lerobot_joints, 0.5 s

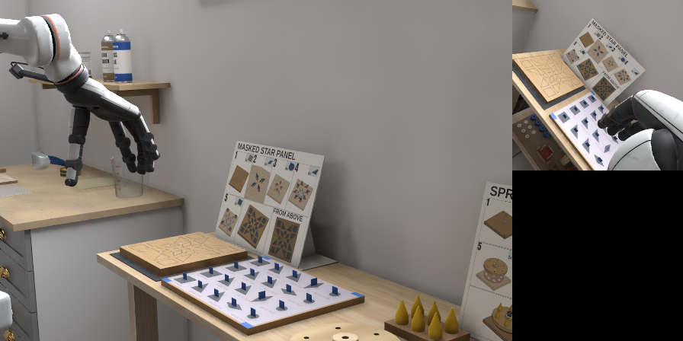R joints 72 -19 116 11 87 -105, 294 -293 329, 1 -1 -100, 100 0 1, 136, tips 21 -16 175, 30 148 177, 6 149 178, -18 150 173, -40 147 146. Torso joints 536. Base. Camera -626 -1393 563, 78 61 -17, 61 -79 -3
{"j1.pos": 72.0, "j2.pos": -19.3, "j3.pos": 116.4, "j4.pos": 11.4, "j5.pos": 87.2, "j6.pos": -105.4, "grip.pos": 100, "thumb_x.pos": 21.3, "thumb_y.pos": -15.6, "thumb_z.pos": 175.3, "index_x.pos": 30.0, "index_y.pos": 148.4, "index_z.pos": 177.0, "middle_x.pos": 5.6, "middle_y.pos": 149.1, "middle_z.pos": 178.0, "ring_x.pos": -17.8, "ring_y.pos": 149.7, "ring_z.pos": 172.7, "little_x.pos": -39.9, "little_y.pos": 147.0, "little_z.pos": 145.9, "t1.pos": 536.3, "forward.pos": 0.0, "left.pos": 0.0, "turn_left.pos": 0.0}

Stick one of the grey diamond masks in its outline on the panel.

{"j1.pos": 72.0, "j2.pos": -19.1, "j3.pos": 116.3, "j4.pos": 11.1, "j5.pos": 87.4, "j6.pos": -105.3, "grip.pos": 100, "thumb_x.pos": 21.2, "thumb_y.pos": -15.5, "thumb_z.pos": 175.3, "index_x.pos": 30.0, "index_y.pos": 148.4, "index_z.pos": 177.0, "middle_x.pos": 5.6, "middle_y.pos": 149.1, "middle_z.pos": 178.0, "ring_x.pos": -17.8, "ring_y.pos": 149.7, "ring_z.pos": 172.7, "little_x.pos": -39.9, "little_y.pos": 147.0, "little_z.pos": 145.9, "t1.pos": 536.3, "forward.pos": 80.6, "left.pos": -74.1, "turn_left.pos": -0.1}
